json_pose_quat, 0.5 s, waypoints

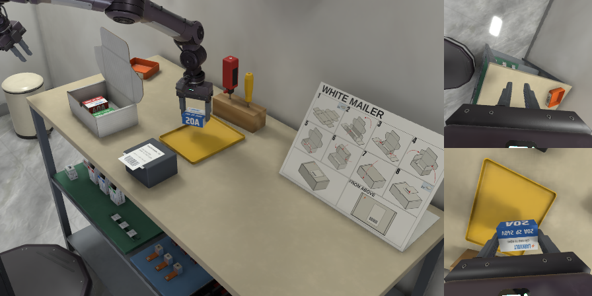R 510 -484 78, 0 -1 -100, -17 99 -1, 76. L 440 220 157, 39 -12 -91, 92 1 39, 24. Base. Camera -609 -1214 886, 71 40 -58, 49 -87 1
{"right": {"position": [0.510, -0.484, 0.078], "rotation": [0.001, -0.084, 0.996, -0.004], "gripper": 0.076}, "left": {"position": [0.440, 0.220, 0.157], "rotation": [0.184, 0.697, 0.686, 0.097], "gripper": 0.024}, "base": [0.000, 0.000, 0.000]}

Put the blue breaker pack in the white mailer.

{"right": {"position": [0.466, -0.436, 0.123], "rotation": [0.032, -0.212, 0.977, -0.019], "gripper": 0.072}, "left": {"position": [0.439, 0.219, 0.158]}}
